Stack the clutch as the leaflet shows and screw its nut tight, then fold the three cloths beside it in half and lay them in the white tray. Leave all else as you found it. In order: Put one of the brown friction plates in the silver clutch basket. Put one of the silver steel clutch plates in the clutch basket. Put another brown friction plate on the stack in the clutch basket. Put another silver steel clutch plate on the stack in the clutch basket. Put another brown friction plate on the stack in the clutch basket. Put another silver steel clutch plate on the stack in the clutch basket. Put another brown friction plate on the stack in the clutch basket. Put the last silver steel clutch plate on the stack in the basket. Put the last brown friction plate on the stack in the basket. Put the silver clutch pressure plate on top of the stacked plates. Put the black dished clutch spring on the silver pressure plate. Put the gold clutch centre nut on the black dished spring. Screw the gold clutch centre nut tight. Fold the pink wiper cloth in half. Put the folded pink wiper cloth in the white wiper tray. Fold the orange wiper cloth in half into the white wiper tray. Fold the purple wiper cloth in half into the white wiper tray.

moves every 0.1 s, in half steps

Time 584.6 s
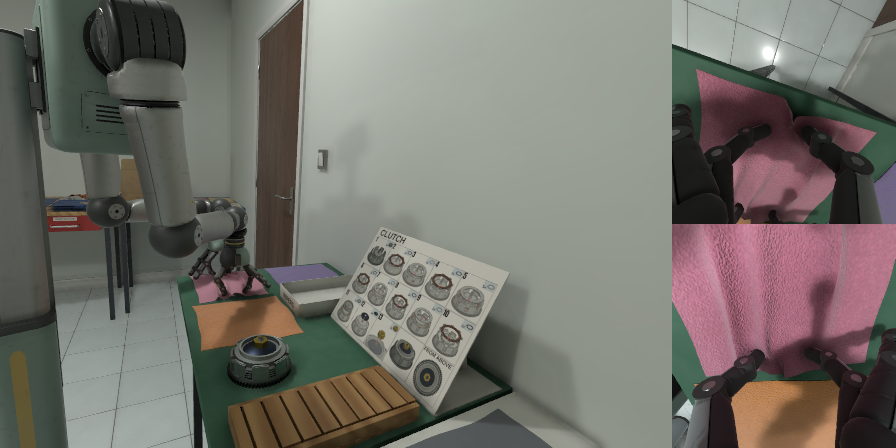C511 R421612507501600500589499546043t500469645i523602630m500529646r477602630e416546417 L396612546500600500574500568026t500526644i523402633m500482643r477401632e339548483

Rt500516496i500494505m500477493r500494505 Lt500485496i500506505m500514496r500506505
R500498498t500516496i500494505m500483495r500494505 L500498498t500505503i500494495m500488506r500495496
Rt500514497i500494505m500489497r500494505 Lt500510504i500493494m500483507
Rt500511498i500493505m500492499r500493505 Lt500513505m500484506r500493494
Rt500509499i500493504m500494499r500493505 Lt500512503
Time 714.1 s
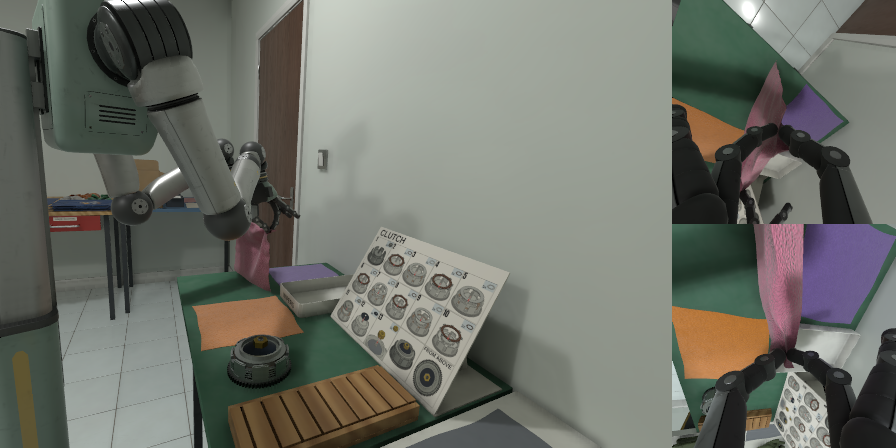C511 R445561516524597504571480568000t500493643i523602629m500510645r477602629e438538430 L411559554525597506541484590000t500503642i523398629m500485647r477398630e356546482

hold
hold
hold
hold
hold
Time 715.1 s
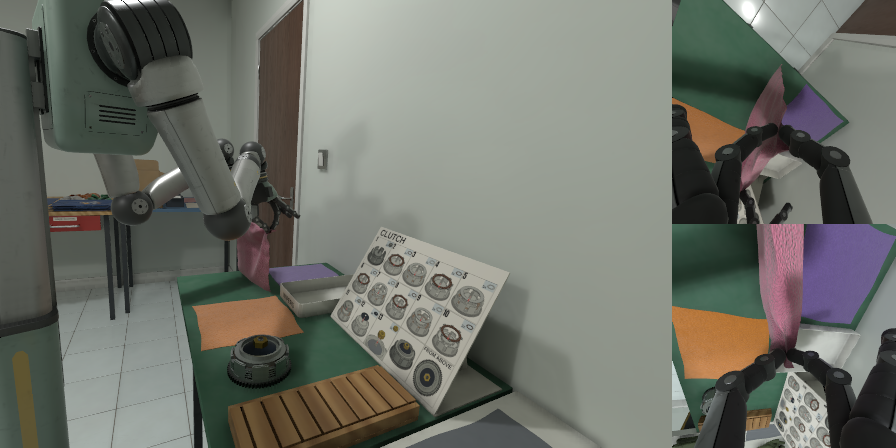C511 R445561516524597504571480568000t500493643i523602629m500510645r477602629e438538430 L411559554525597506541484590000t500503642i523398629m500485647r477398630e356546482

hold
hold
hold
hold
hold
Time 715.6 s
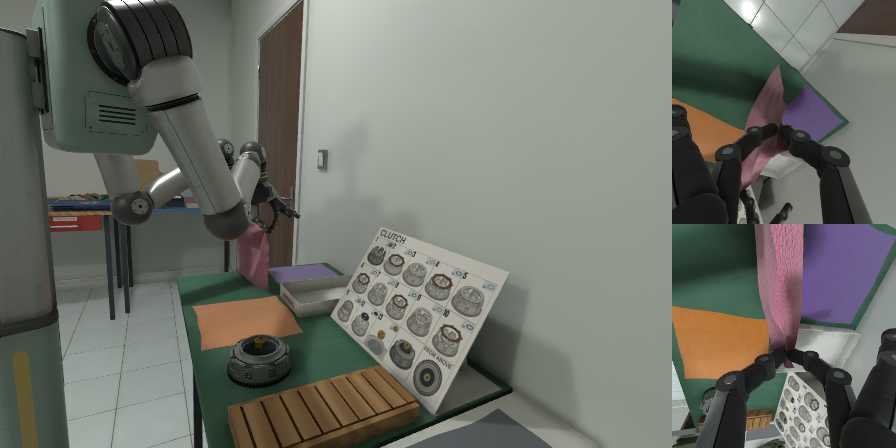C511 R445561516524597504571480568000t500493643i523602629m500510645r477602629e438538430 L411559554525597506541484590000t500503642i523398629m500485647r477398630e356546482

hold
hold
R500492496e494494498 L500490498e502492502
R500478496e494480498 L500476498e502478502
R498464498e498466500 L500464496e500464502
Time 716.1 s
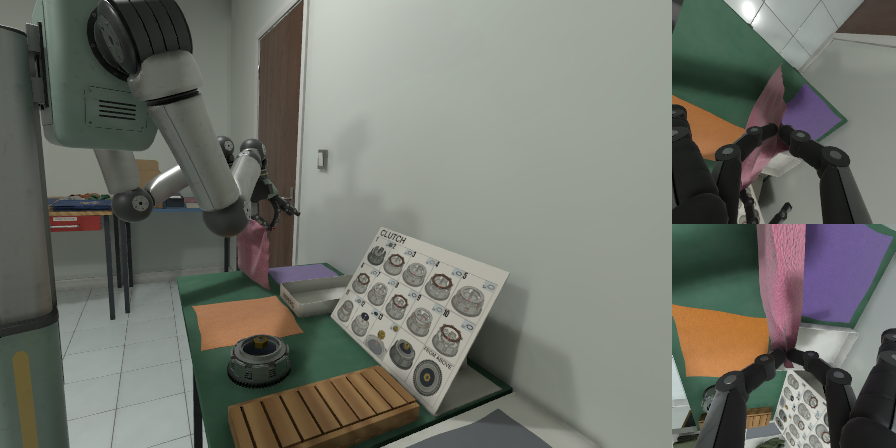C511 R445557516524597504571480568000t500493643i523602629m500510645r477602629e437536430 L411556554525597506541484590000t500503642i523398629m500485647r477398630e356543482

R498460498e500460500 L498460496e500460502
R498468498e500468500 L498468498e500468502
R500484498 Le500484502
R500496498 L500496498
hold
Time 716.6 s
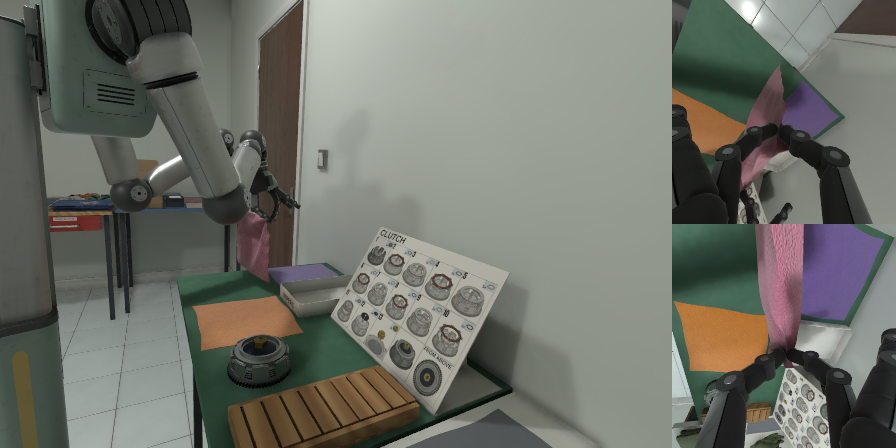C511 R445552516524597504571480568000t500493643i523602629m500510645r477602629e437530430 L411551554525597506541484590000t500503642i523398629m500485647r477398630e356537482

hold
hold
hold
hold
hold
hold
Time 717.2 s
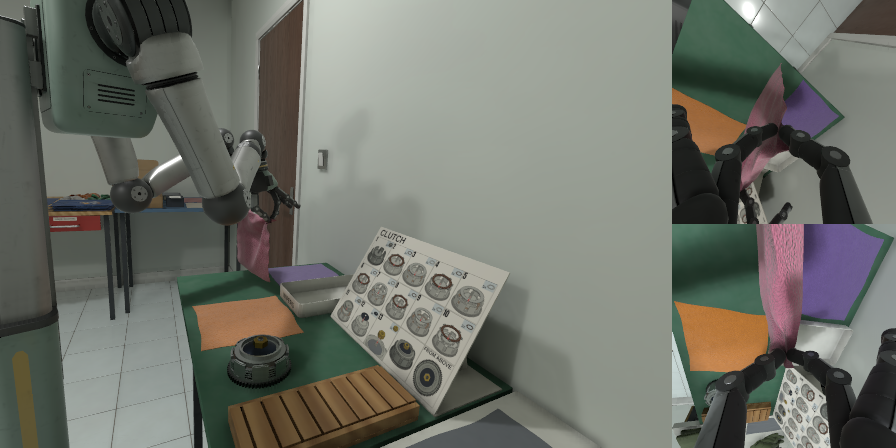C511 R445552516524597504571480568000t500493643i523602629m500510645r477602629e437530430 L411551554525597506541484590000t500503642i523398629m500485647r477398630e356537482

Le494502508
Le483504515
Le479504519
hold
hold
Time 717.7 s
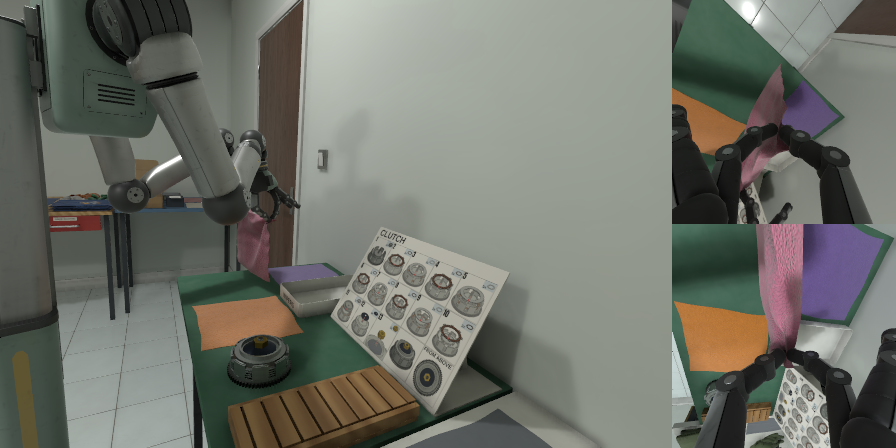C511 R444552516524597504571480568000t500493643i523602629m500510645r477602629e437530430 L411551554525597506541484590000t500503642i523398629m500485647r477398630e353538484

hold
hold
B505494504
B513483513
B523472523
B530463530
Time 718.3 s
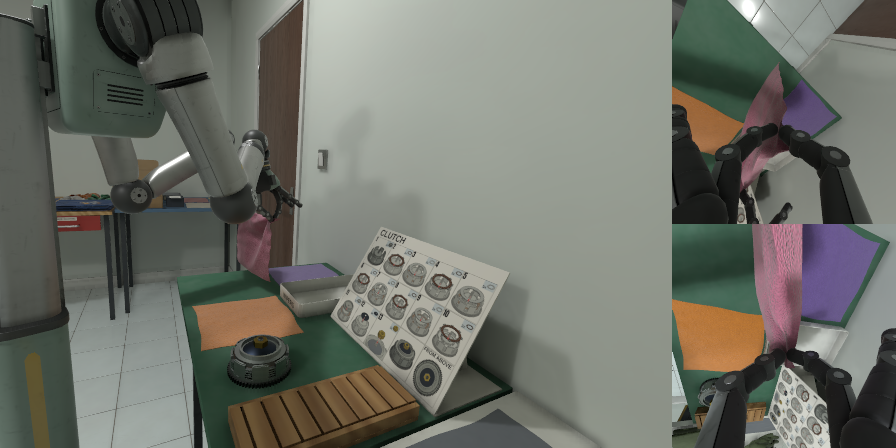C511 R448552518524597505568480571000t500493643i523602629m500510645r477602629e445530432 L413551554525597507538484591000t500503642i523398629m500485647r477398630e359538483

B535457533
B535457534
B533461532
B526469526
B518478519
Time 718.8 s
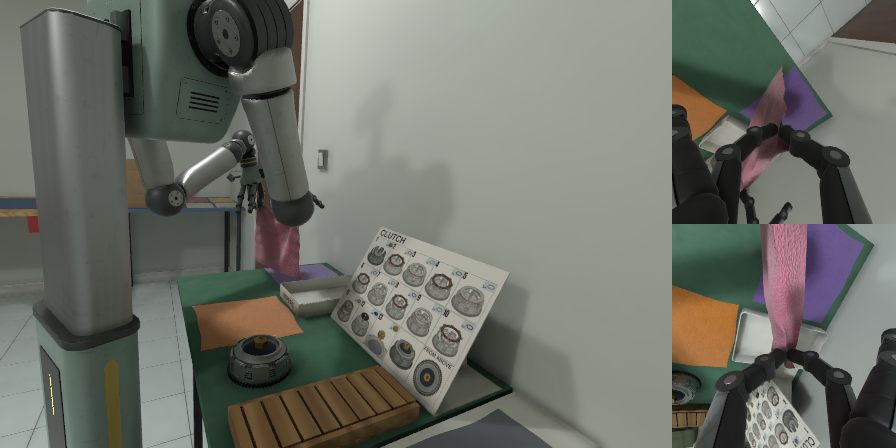C511 R467553525522597508559480578000t500493643i523602629m500510645r477602629e472530439 L428551557523597510527484595000t500503642i523398629m500485647r477398630e380538479

B508490509
hold
hold
hold
hold
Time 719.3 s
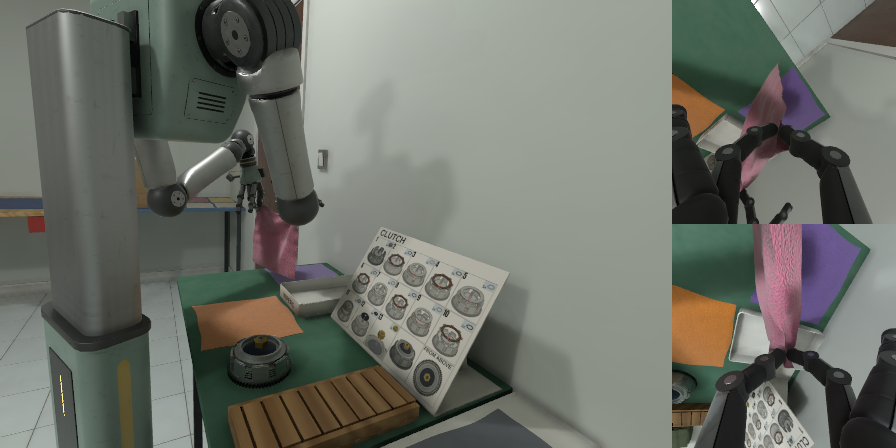C511 R466552526523597508558480579000t500493643i523602629m500510645r477602629e474530440 L427550557524597510525484595000t500503642i523398629m500485647r477398630e382538479

hold
hold
R500498496502500500500
hold
hold
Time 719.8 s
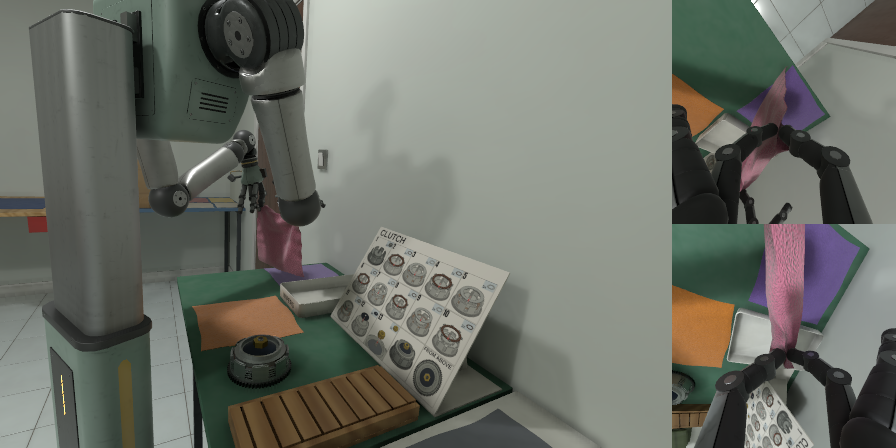C511 R468552526523597509558479579000t500493643i523602629m500510645r477602629e475530440 L428551558524597510525484595000t500503642i523398629m500485647r477398630e383538479

hold
hold
hold
hold
hold
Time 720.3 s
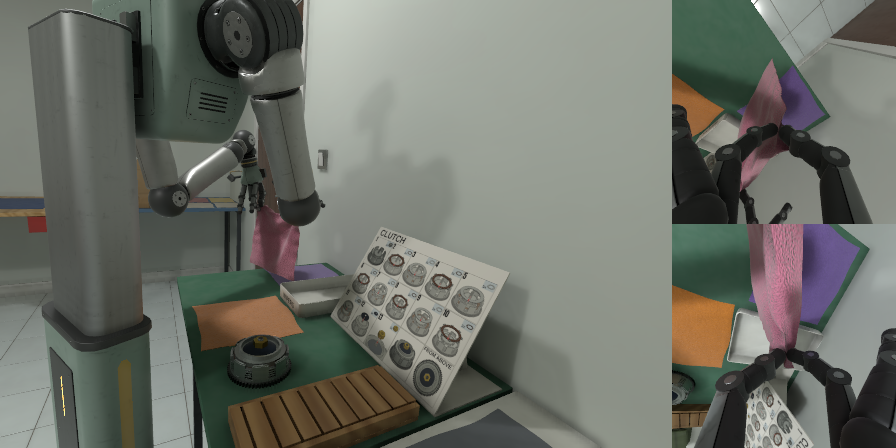C511 R467552526523597509558479579000t500493643i523602629m500510645r477602629e475530440 L428551558524597510525484595000t500503642i523398629m500485647r477398630e383538479

hold
hold
hold
hold
hold
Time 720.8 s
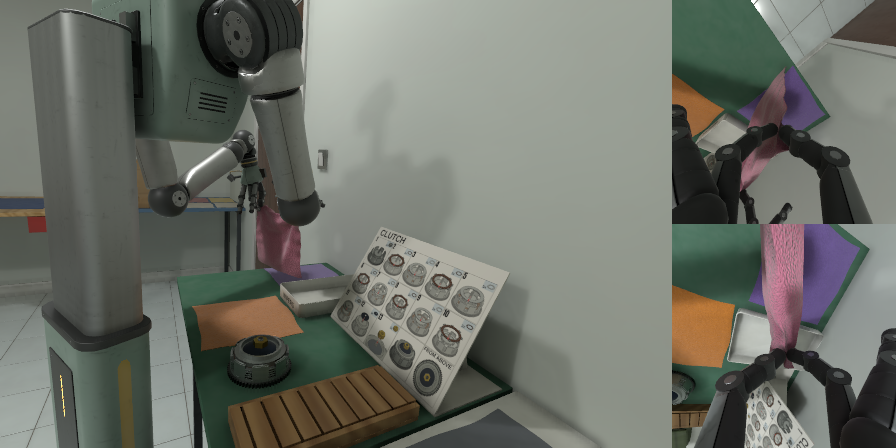C511 R467552526523597509558479579000t500493643i523602629m500510645r477602629e475530440 L428551558524597510525484595000t500503642i523398629m500485647r477398630e383538479

hold
hold
hold
hold
hold
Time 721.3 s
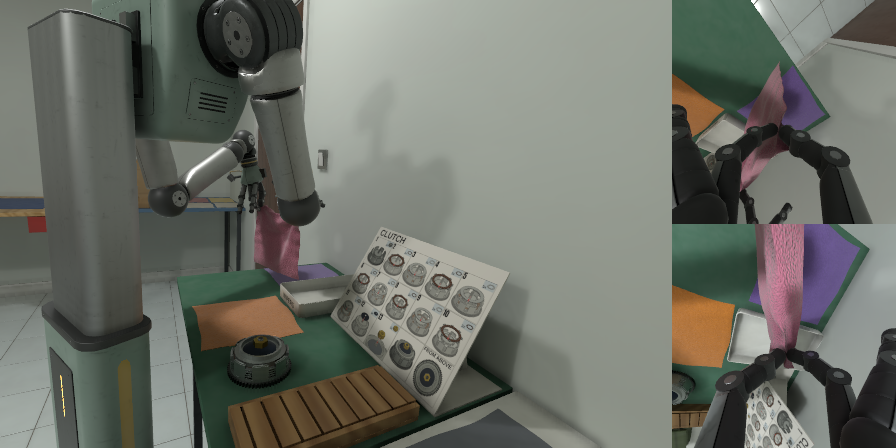C511 R467552526523597509558479579000t500493643i523602629m500510645r477602629e475530440 L428551558524597510525484595000t500503642i523398629m500485647r477398630e383538479

hold
hold
hold
hold
hold
